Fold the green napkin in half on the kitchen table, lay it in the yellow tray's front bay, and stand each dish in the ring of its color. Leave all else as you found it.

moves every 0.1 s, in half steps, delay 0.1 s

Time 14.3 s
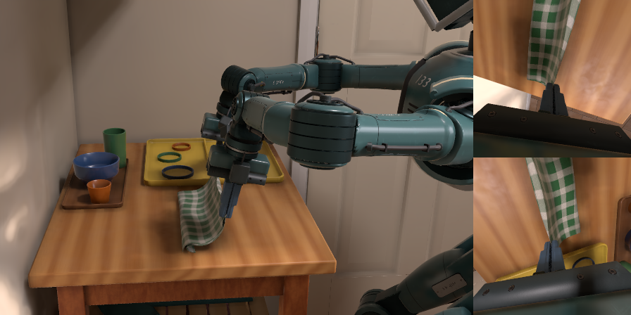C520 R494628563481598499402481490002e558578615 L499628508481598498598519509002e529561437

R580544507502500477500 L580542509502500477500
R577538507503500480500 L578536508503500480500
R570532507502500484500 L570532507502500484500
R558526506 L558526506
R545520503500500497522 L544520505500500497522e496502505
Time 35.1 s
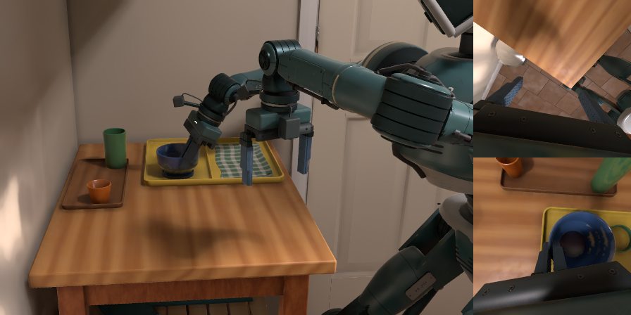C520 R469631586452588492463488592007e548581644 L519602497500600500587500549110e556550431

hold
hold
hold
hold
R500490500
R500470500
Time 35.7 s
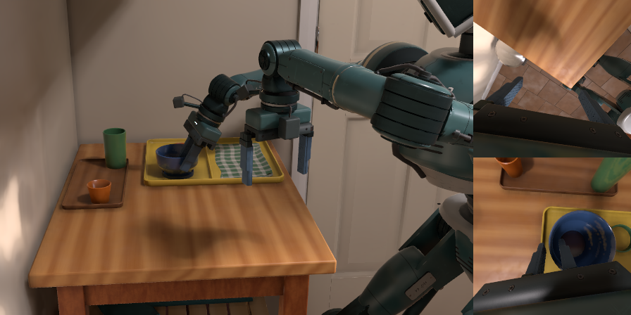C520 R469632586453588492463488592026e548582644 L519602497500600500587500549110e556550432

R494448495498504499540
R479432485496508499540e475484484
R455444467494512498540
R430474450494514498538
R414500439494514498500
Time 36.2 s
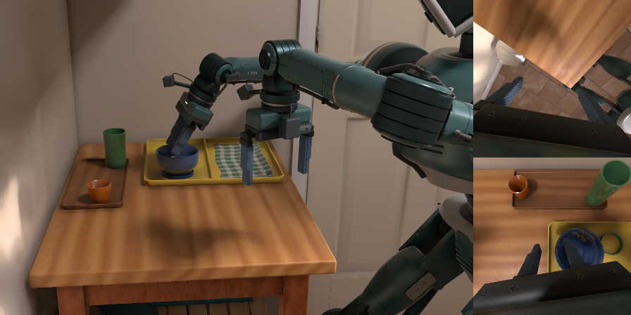C520 R462618581453588493469491595049e542579640 L519602497500600500587500549110e556550432

R409510435494512501500
R410514436494512501500
R412514437496514499500
R414512439496514499500
R418512442494512501500
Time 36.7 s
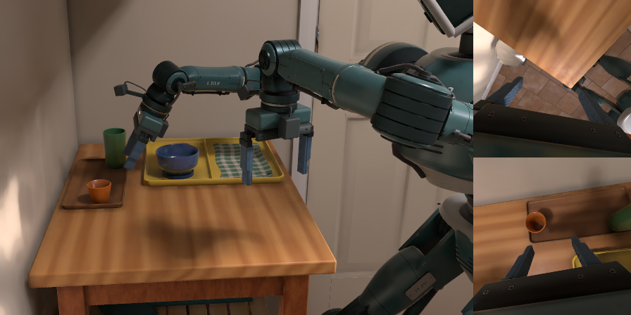C520 R437621563454589494481497598074e523582616 L519602497500600500587500549110e556550432

R431512452494510501500
R449508465496506502500
R470504480499504502500
R488502493
hold
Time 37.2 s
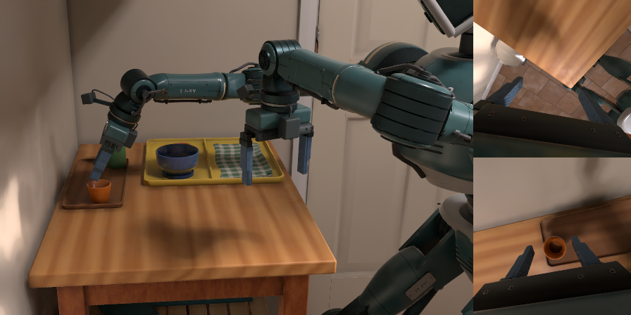C520 R423623553454589494488500599074e515581593 L519602497500600500587500549110e556550432

hold
hold
R499530502
R499558502
R499562502
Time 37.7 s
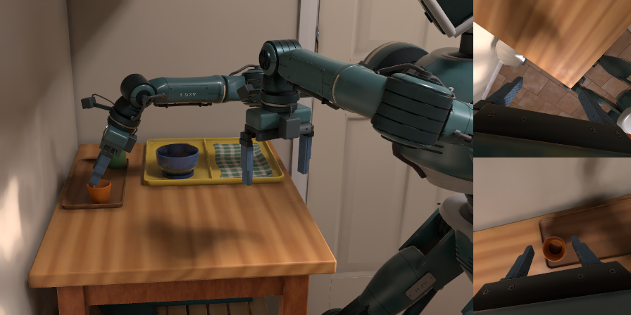C520 R423628554454588495488500599074e515582592 L519602497500600500587500549110e556550432

R500548500500500500472
R500528500
hold
hold
hold
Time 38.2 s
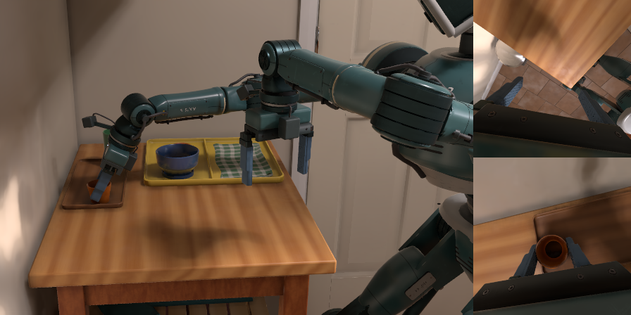C520 R423636554454588494488500599053e516586591 L519602497500600500587500549110e556550431

hold
R500496500
R500476500500500500490
R500452500
R502424504
R506410512
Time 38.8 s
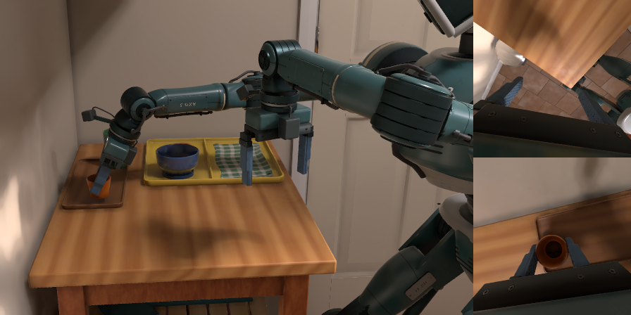C520 R423631554454588494488500599053e515584592 L519602497500600500587500549110e556550431

R520426547
R534456585
R543484607
R547498612
R547504614
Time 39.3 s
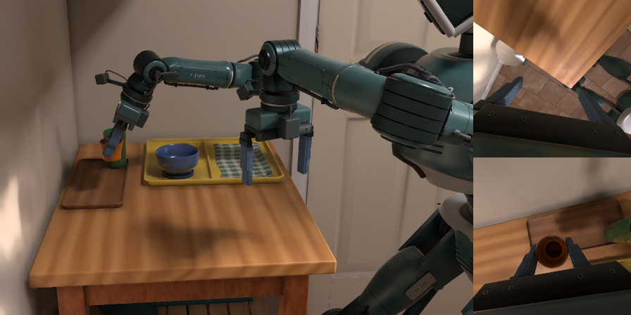C520 R430615570453588495488500599053e520579610 L519602497500600500587500549110e556550432

R547504612
R548504613500500500500
R547500614
R546500613
R546502613
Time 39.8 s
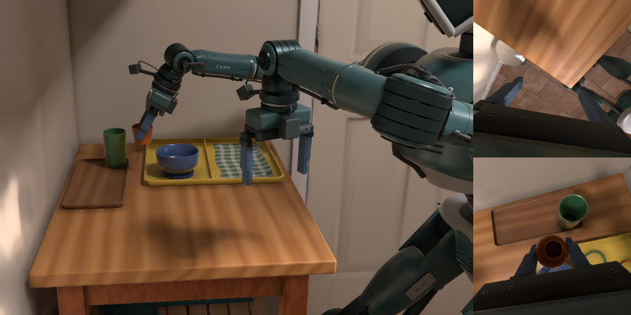C520 R443616601453588494488500599053e537580635 L519602497500600500587500549110e556550431

R547502612
R547502612
R547502612
R545508608
R536536586
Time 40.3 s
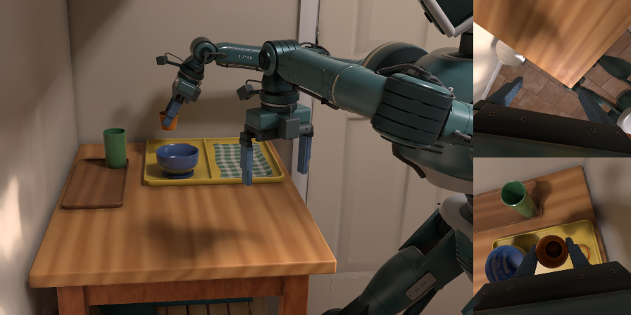C520 R456616633453588495488500599053e555577649 L519602497500600500587500549110e556550431

R525562561
R512564531
R504550511
R500528500
hold
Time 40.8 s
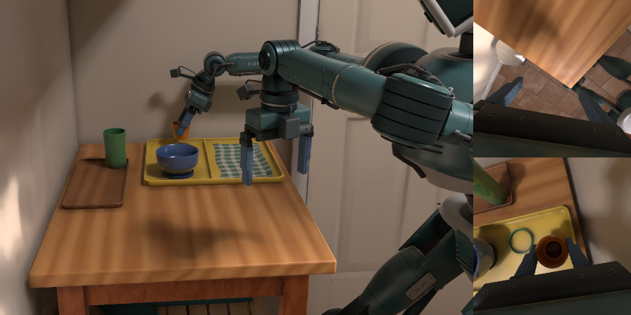C520 R462629647453588494488500599053e563576652 L519602497500600500587500549110e556550431

R500502500
hold
R500502500
R500510500
R499520502
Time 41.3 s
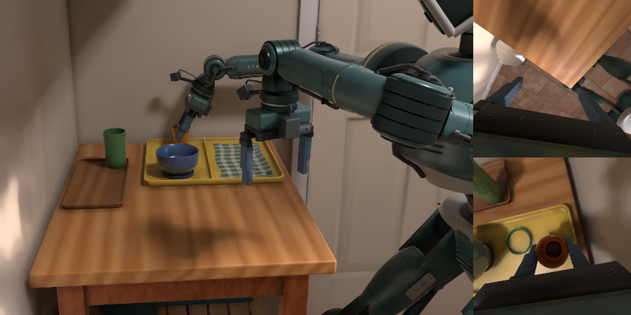C520 R462631647453588495488500599053e562576652 L519602497500600500587500549110e556550431

R499522502
R500518500
R500516500
R500514500
R500508500
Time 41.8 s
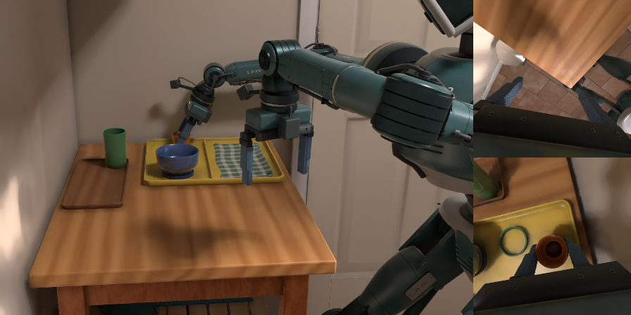C520 R461636647453588494488500599053e562577652 L519602497500600500587500549110e556550432

hold
hold
R500508500500500500514
hold
hold
hold
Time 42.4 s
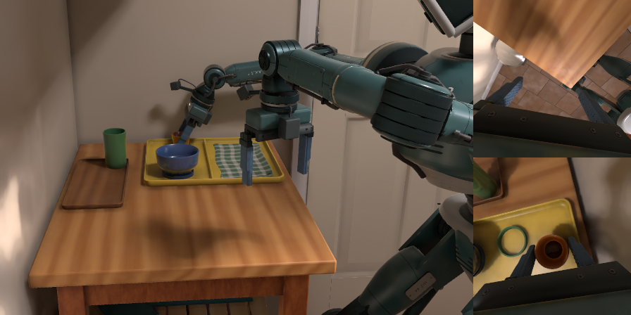C520 R461638647453588494488500599067e562577652 L519602497500600500587500549110e556550431

R502486501
R502466501
R498438499500502500500
R495410494500506500500
R478408479500510500515
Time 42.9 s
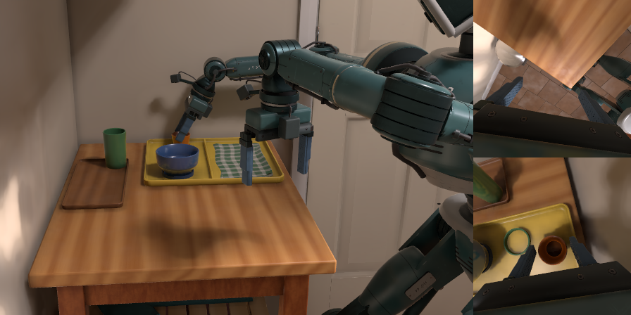C520 R461630647453588495489500599067e562576652 L519602497500600500587500549110e556550432

R452424457498514499500e443504476
R428452439498514499500e419506458
R413474426500514500500
R411490422503514500500
R411494419502512501500
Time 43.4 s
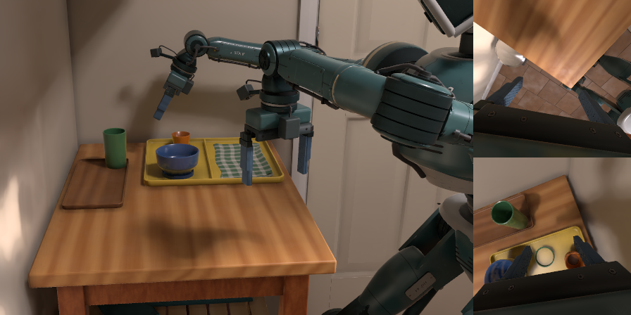C520 R447612635453588500501501600082e546577643 L519602497500600500587500549110e556550432

R415494423500512500500
R419494428500512500500
R429494438502510501500
R447496454502508501500
R469498475
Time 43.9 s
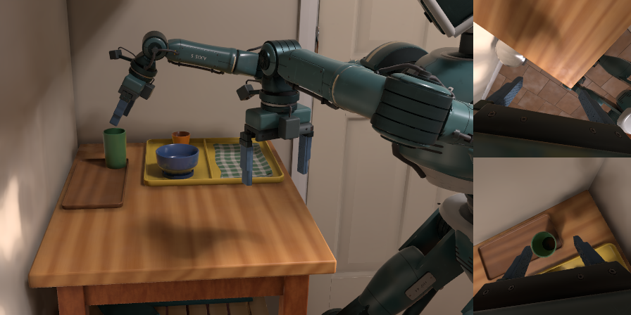C520 R424610614454589506512500599082e523575618 L519602497500600500587500549110e556550432

R487500490
R496502499499500502500
R500502500
hold
hold
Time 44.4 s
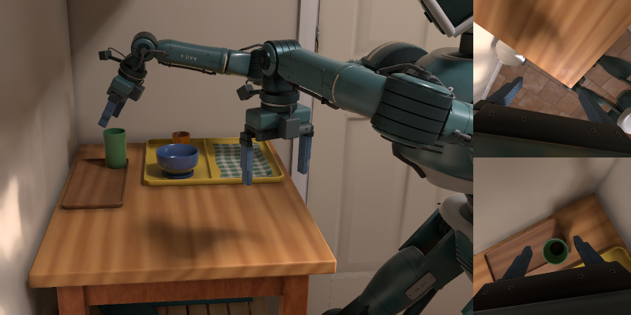C520 R420610611453588506514500599082e520573611 L519602497500600500587500549110e556550432

R500522500
R500546500
R500560500
R502562501
R502552501
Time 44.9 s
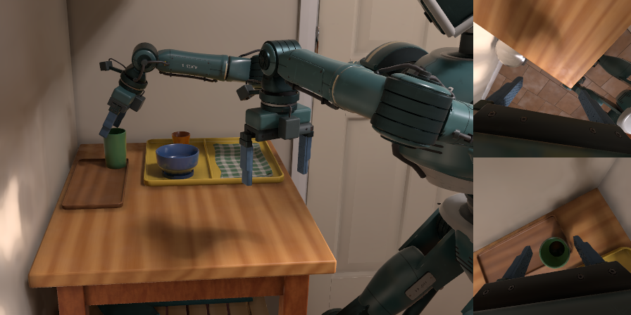C520 R420618611454588506514500599082e520577612 L519602497500600500587500549110e556550431

R500536500500500500471
R500518500
hold
hold
hold
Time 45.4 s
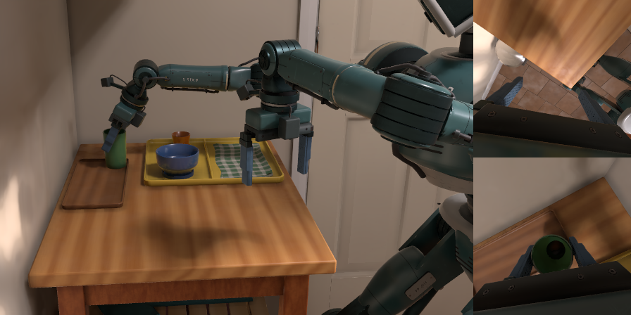C520 R420627611454588506514500599061e521581612 L519602497500600500587500549110e556550431

hold
R500496500
R500478500500500500493
R506458502500500500504
R532450514
R561454528
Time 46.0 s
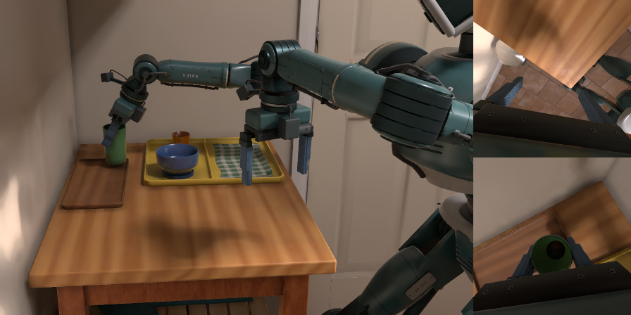C520 R421623611454588506514500599058e521579613 L519602497500600500587500549110e556550431

R587472540500500500500
R601494545
R603508546
R595514540
R569520528
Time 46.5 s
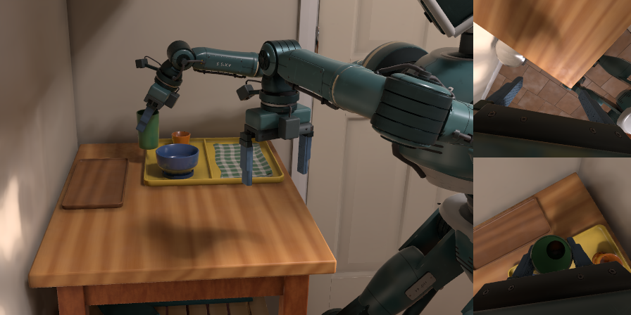C520 R444617621453588507514500599058e541579639 L519602497500600500587500549110e556550431

R541524518
R521518508
hold
hold
hold
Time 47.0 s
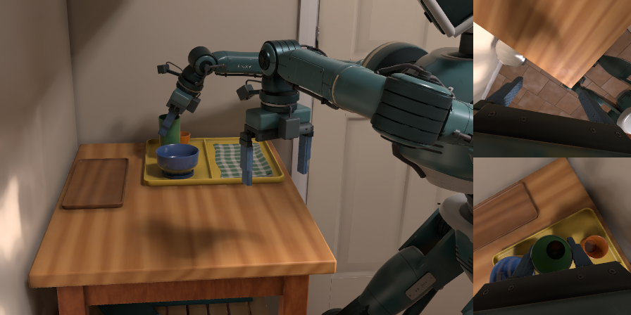C520 R455621626454588506514500599058e551578646 L519602497500600500587500549110e556550431

R499510502
R498520503
R497522500
R500518500
R500516500
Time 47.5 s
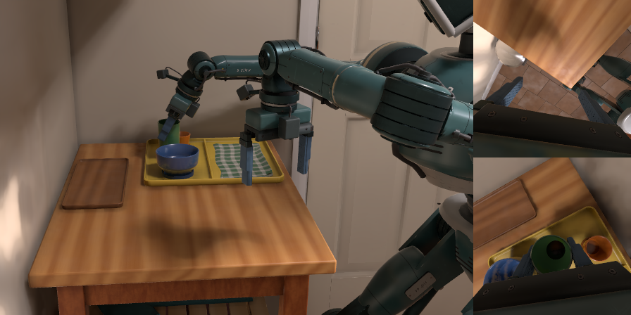C520 R454625626454588506514500599058e551579646 L519602497500600500587500549110e556550431

R500516500
R500510500
hold
hold
R500506500500500500515
hold
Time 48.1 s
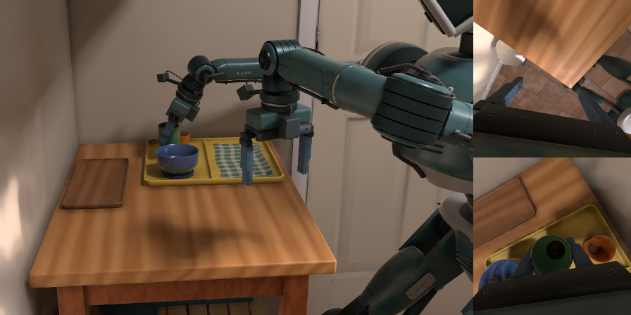C520 R454627626453588506514500599058e551580646 L519602497500600500587500549110e556550431

hold
hold
R500486500
R500466500
R503440500500498500500
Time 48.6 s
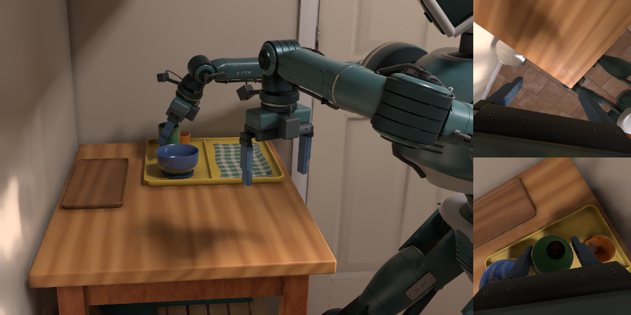C520 R454627626453588506514500599073e551580646 L519602497500600500587500549110e556550431

R507414498500494500500
R528408493500490500537
R561418488500484500500
R586438484500482500500
R601454481500482500500
